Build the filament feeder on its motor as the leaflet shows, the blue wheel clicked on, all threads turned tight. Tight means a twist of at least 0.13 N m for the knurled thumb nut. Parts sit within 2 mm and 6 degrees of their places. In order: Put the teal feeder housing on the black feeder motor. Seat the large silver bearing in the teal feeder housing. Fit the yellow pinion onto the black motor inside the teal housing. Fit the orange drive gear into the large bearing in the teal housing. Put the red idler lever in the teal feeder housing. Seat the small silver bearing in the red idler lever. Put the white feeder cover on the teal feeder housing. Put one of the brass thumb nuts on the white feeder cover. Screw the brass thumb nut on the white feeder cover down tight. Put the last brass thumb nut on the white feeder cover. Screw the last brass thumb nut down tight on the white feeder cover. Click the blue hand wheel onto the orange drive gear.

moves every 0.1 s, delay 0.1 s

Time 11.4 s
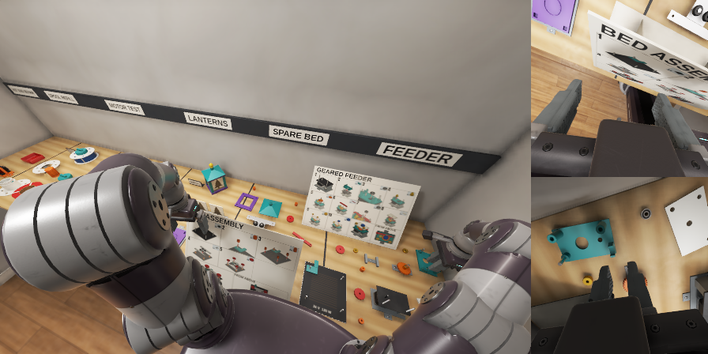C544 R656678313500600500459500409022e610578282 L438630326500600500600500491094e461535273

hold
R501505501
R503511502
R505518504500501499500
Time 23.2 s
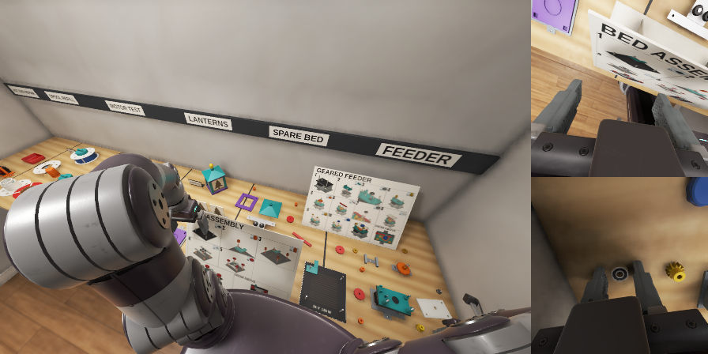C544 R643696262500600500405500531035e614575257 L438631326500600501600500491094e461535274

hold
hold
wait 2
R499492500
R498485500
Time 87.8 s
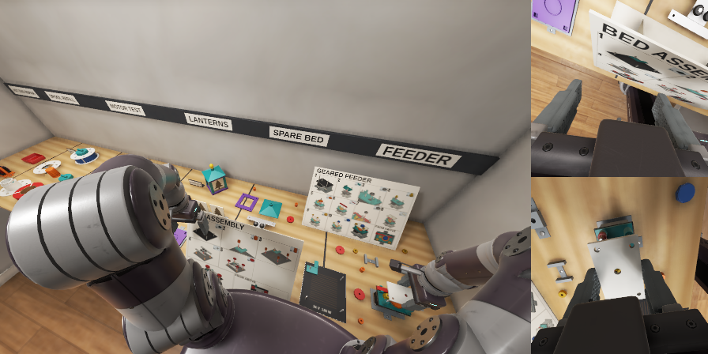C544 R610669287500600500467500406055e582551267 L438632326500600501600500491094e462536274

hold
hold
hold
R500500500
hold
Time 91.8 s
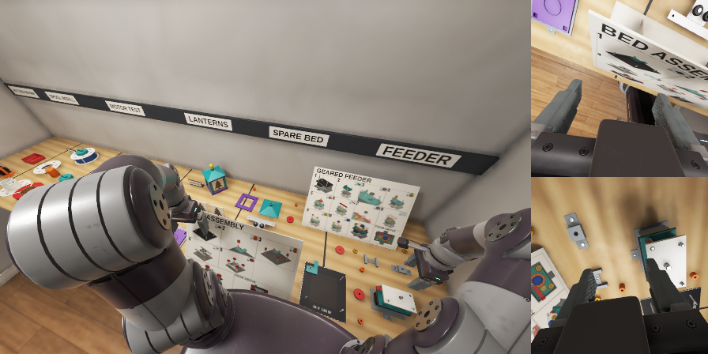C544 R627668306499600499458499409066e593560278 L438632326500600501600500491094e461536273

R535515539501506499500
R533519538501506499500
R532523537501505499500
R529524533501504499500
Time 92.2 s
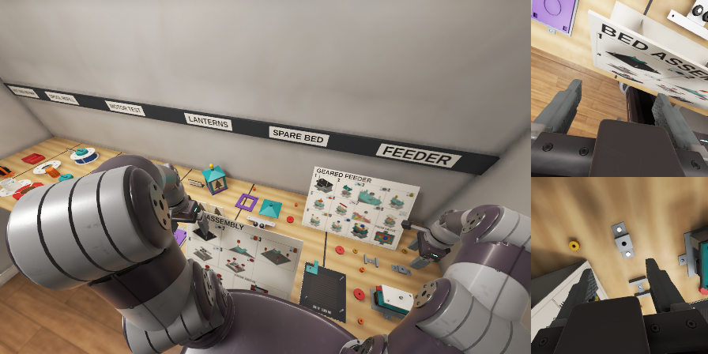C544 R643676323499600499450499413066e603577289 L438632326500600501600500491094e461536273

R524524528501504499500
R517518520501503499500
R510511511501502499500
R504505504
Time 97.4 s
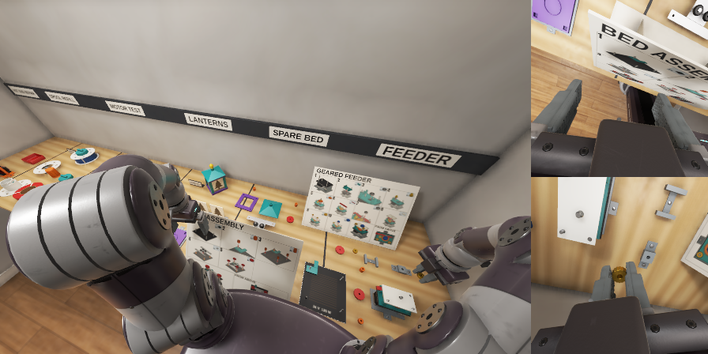C544 R627663298501600500475500597018e588553270 L438632326500600500600500491094e461536274

R496497494500482501500
R498498497500492501500
R499499499500498500500
hold
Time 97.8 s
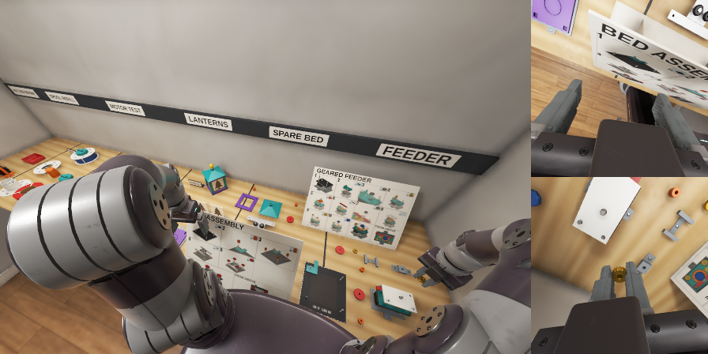C544 R626662296500600500459500591018e587553269 L438632326500600500600500491094e461536274

hold
B499501500
B494507500
B485518500
B475529500
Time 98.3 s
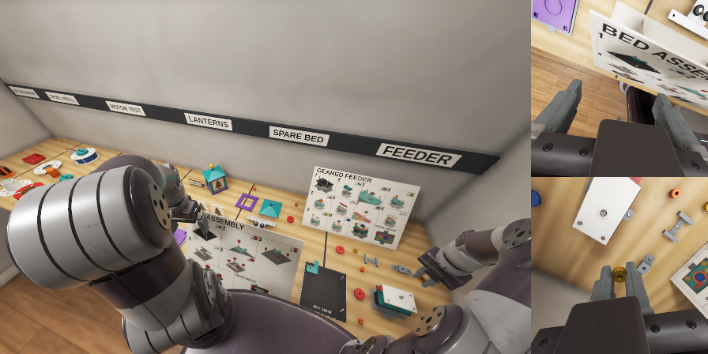C544 R625663296500600500459500591018e583553268 L437632326499600500600501491094e458536272

B469536500
B468538499
B472533499
B480523500
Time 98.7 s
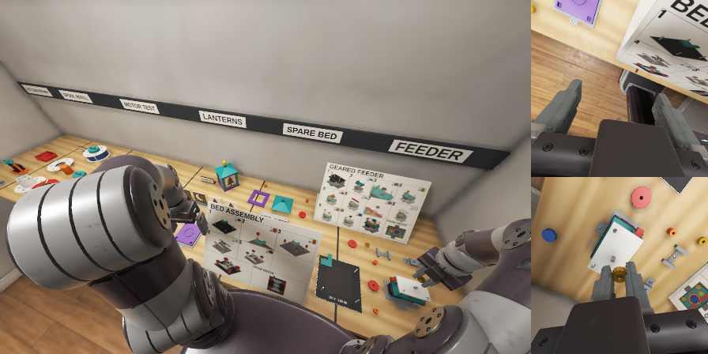C544 R626661297501600500459500591018e587553269 L438632326500600501600500491094e461536274

B490511500
hold
hold
hold
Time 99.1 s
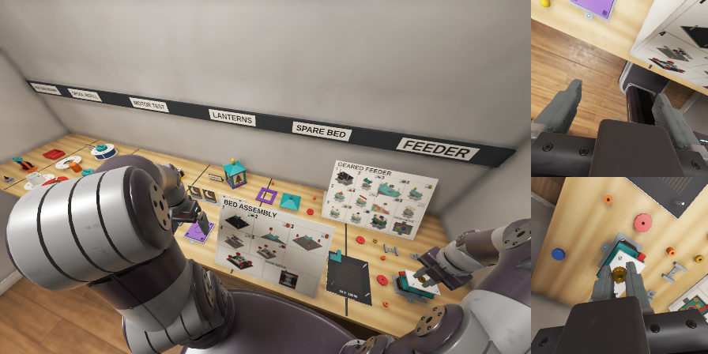C544 R626662296500600500459500591018e588553269 L438632326500600501600500491094e462536274

hold
hold
hold
hold
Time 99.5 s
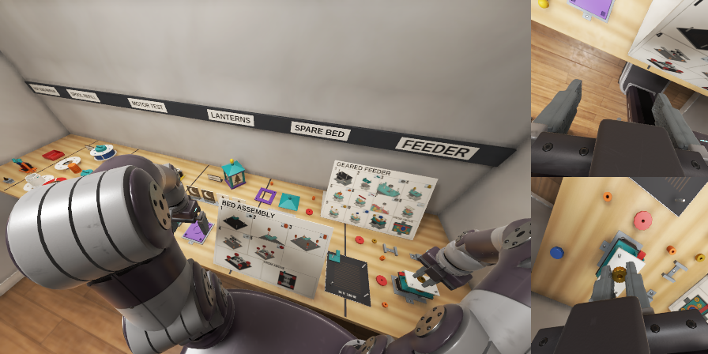C544 R626662296500600500459500591018e587553269 L438632326500600500600500491094e462536274

hold
R500504500
R500508500
R500506500
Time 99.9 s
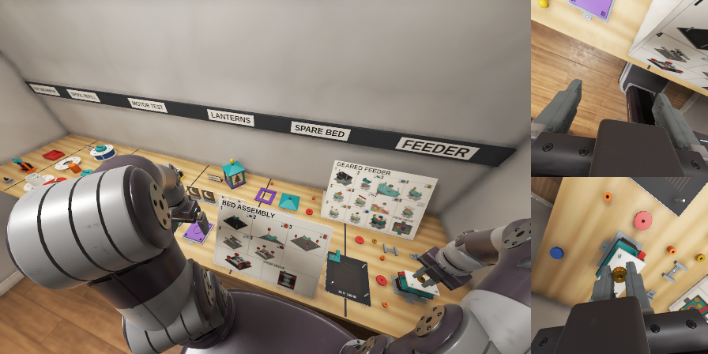C544 R626663296500600500459500591018e588554270 L438632326500600500600500491094e461536274

R500503500
R500504500
R500508500
R499510500
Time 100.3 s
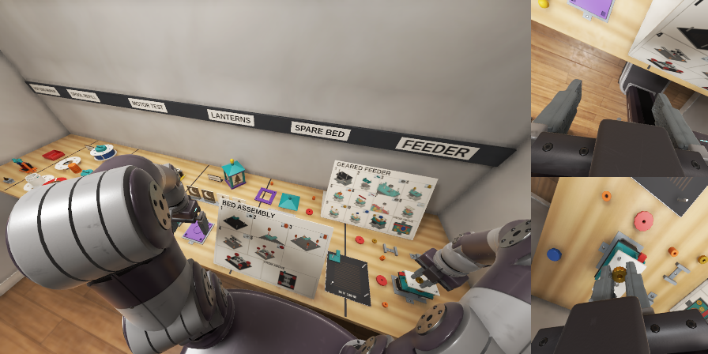C544 R626666297500600500459500591018e590555271 L438632326500600501600500491094e461536274

R499510500
R500506499
R500502499
hold
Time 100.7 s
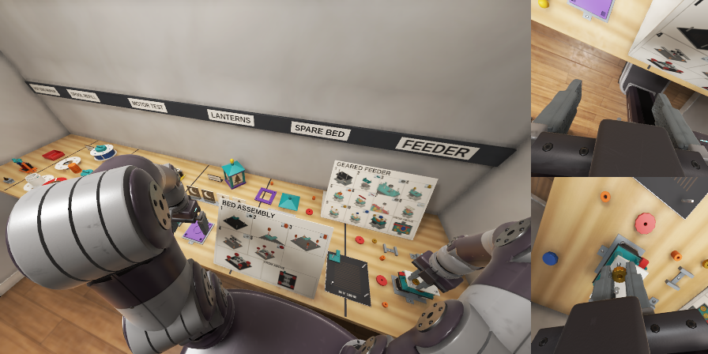C544 R626670297500600500459500591018e591557272 L438632326500600500600500491094e461536274

hold
hold
R500502500
R500505499
R500506499
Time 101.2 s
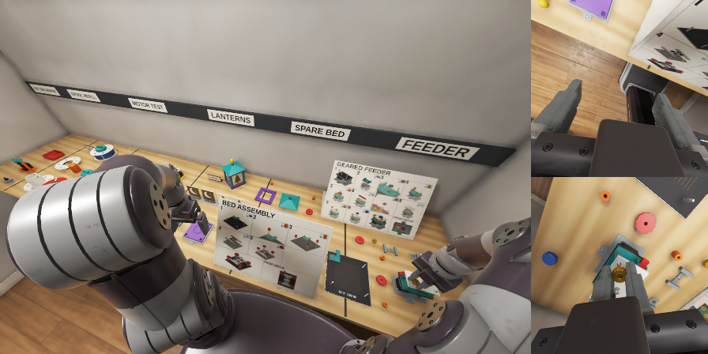C544 R626671297500600500459500591018e592558272 L438632326500600500600500491094e461536274

R500506499
R500505499
R500504500
hold
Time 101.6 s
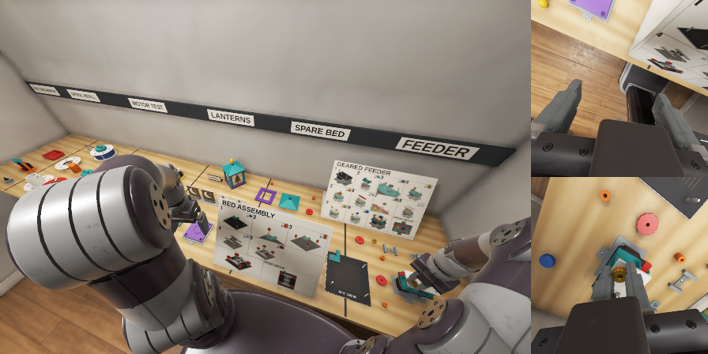C544 R626674296500600500459500591018e593559273 L438632326500600500600500491094e461536274

hold
hold
R500501500500505500500
R500502500500513500500
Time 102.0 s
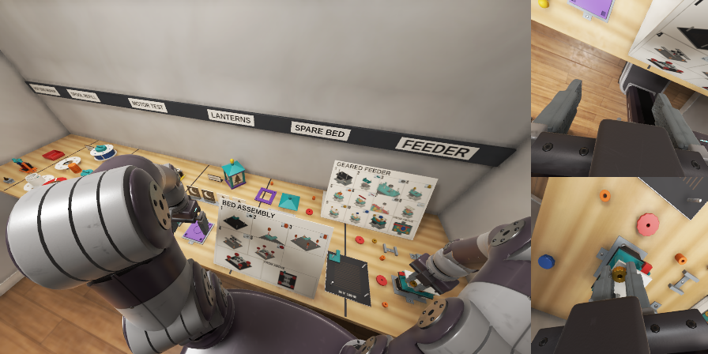C544 R626674297500600500460500592018e593560273 L438632326500600501600500491094e461536274

R500501500501531500500
R500501500501548500500
R500501500500556500500
R500501500500558500500
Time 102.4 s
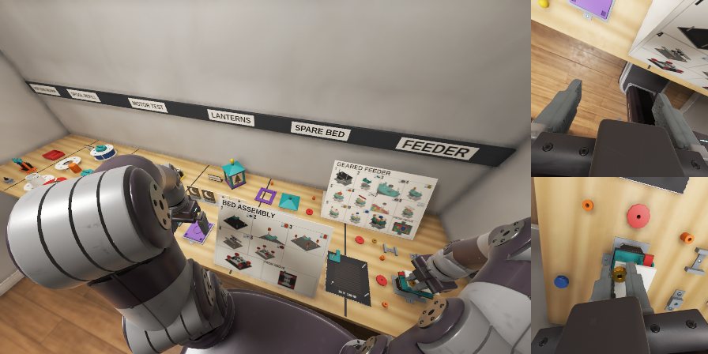C544 R626674296500600500514500599018e594560273 L438632326500600501600500491094e462536274

R500501500500558500500
R500501501500558500500
R500501501500558500500
R500501501500558500500
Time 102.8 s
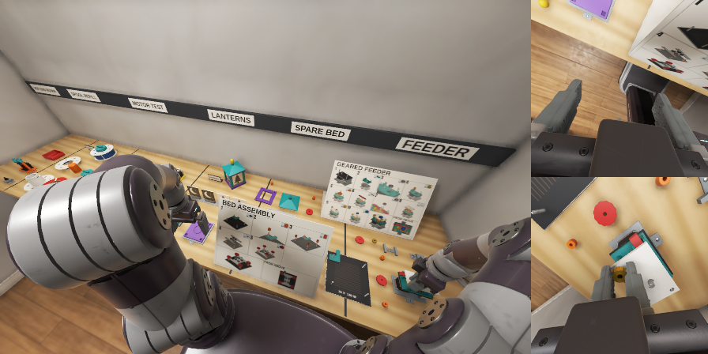C544 R626674296500600500586500551018e593560274 L438632326500600501600500491094e462536274

R500501501500558500500
R500501501500558500500
R500501501500559500500
R501501501500558500500
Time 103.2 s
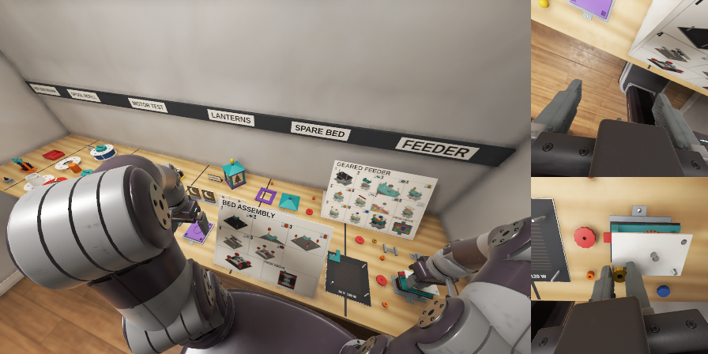C544 R626674296500600500594500466018e593560274 L438632326500600501600500491094e462536274

R501500501500558500500
R501500501500558499500
R501500501501558499500
R501500501501558499500
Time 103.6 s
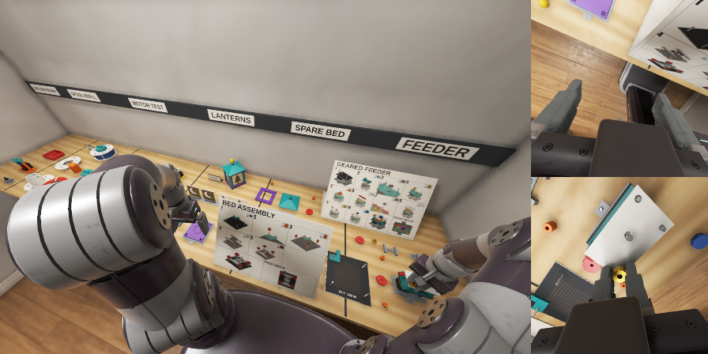C544 R626674296499600500533500406018e593560273 L438632326500600501600500491094e462536274

R501500501500558500500
R501500500500558500500
R501500500500559499500
R501500500500559499500
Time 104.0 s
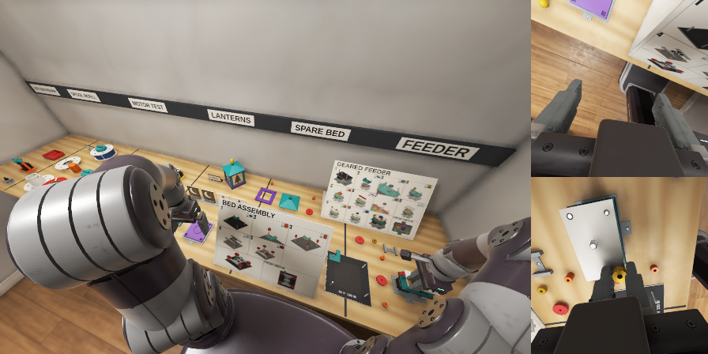C544 R626675296499600500447499415018e593560273 L438632326500600501600500491094e462536274

R501500500500558499500
R501500500500557499500
R501500500500558499500
R501500500500558499500
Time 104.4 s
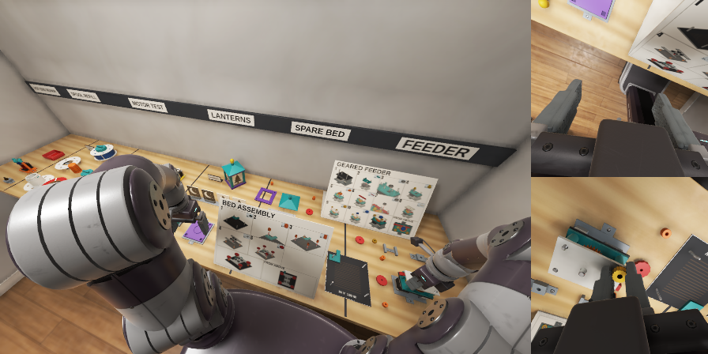C544 R626675296499600500401499488018e593560273 L438632326500600501600500491094e462536274

R500500500500557499500
R500500500500553499500
R500500500500533500500
hold
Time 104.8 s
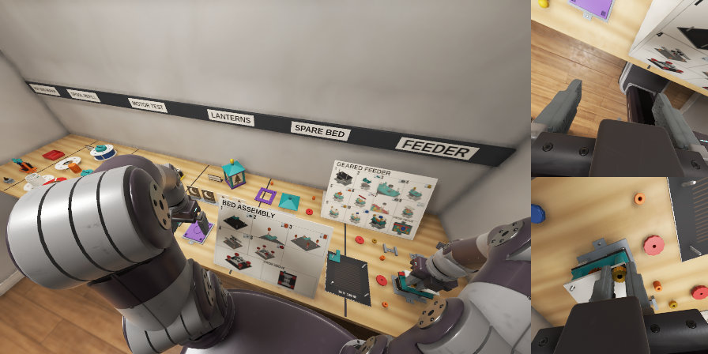C544 R626675297499600500423500563018e593560273 L438632326500600501600500491094e461536274

hold
hold
R500500500500489500510
R500500500500476500506
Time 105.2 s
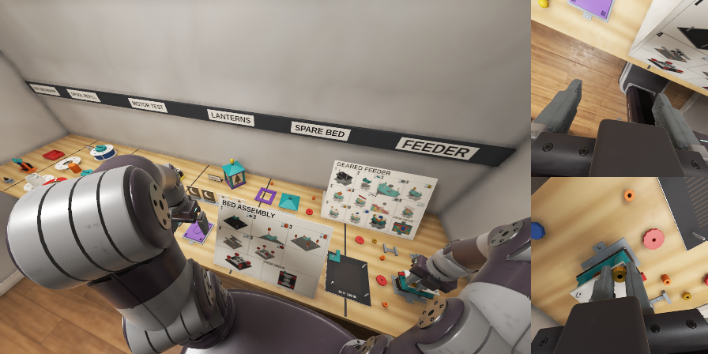C544 R626675297499600500424500564018e593560273 L438632326500600501600500491094e461536274

R500500500500462500500
R500499499500450500500
R499499499500445500500
R499499499501444500500
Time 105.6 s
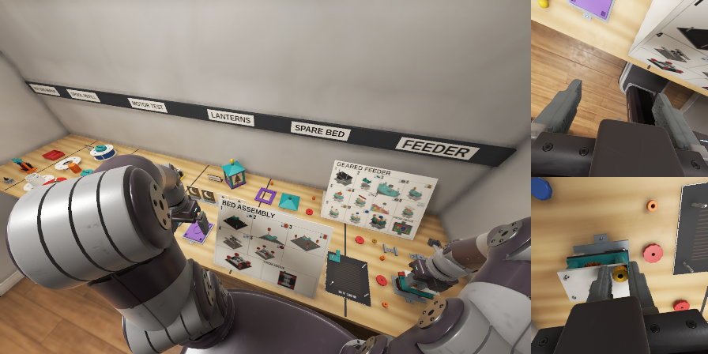C544 R626675296500600500400500506024e593560273 L438632326500600500600500491094e461536274

R499499499501444500500
R499499499500444500500
R499499500499443500500
R499499500500443500500
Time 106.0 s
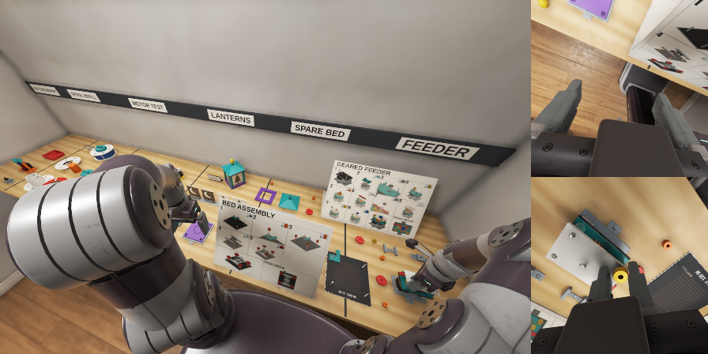C544 R626675296500600500431500428024e593560273 L438632326500600500600500491094e461536274

R500500499500444500500
R500500499500444500500
R499499500500444500500
R499499500500444500500
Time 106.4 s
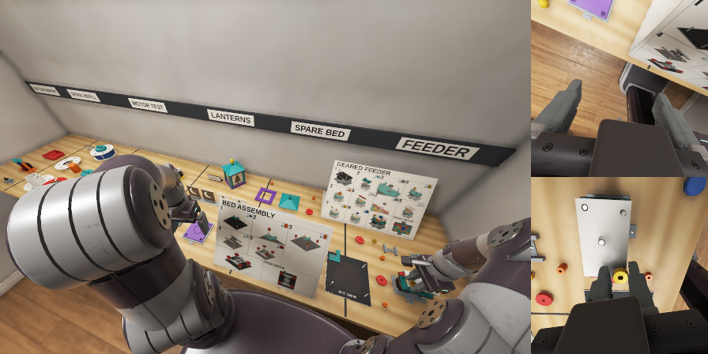C544 R626675296500600500511500401024e593560273 L438632326500600500600500491094e461536274

R499499499500443500500
R499499499499443500500
R500499499499444500500
R500499500500444500500
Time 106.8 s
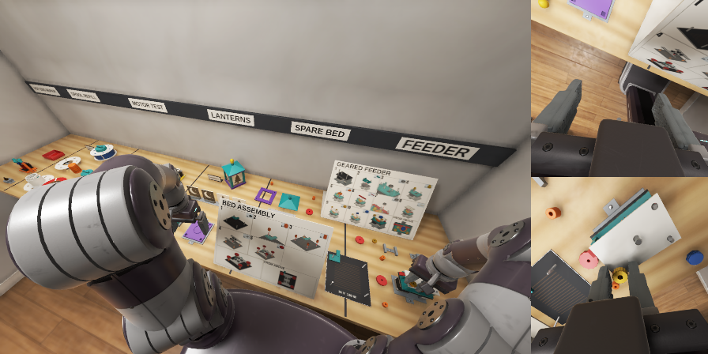C544 R626675296500600500583500445024e593560273 L438632326500600500600500491094e461536274

R500499500500444500500
R499499499500444500500
R499499499500443500500
R499499499500444500500
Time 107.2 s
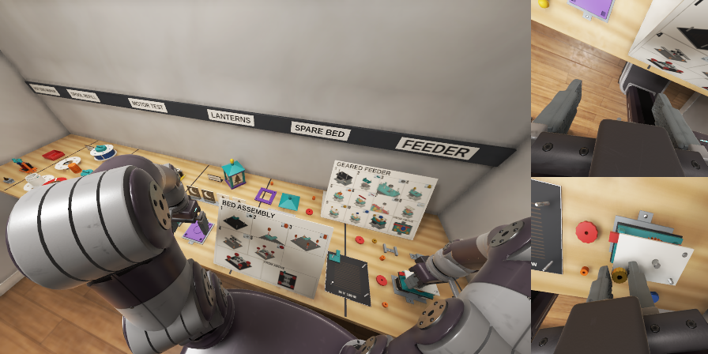C544 R626674296500600500596500528024e593560273 L438632326500600500600500491094e461536274

R500499500500444500500
R500500500500443500500
R499500500500444500500
R499499499500444500500
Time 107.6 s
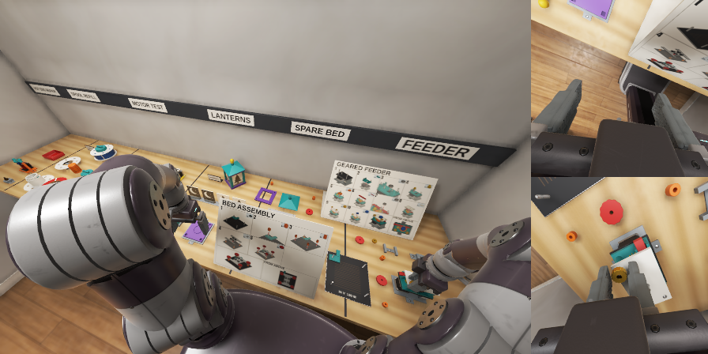C544 R626675296500600500540500592024e593560273 L438632326500600500600500491094e461536274

R500498499500444500500
R500499499500448500500
R499499500501467500500
hold
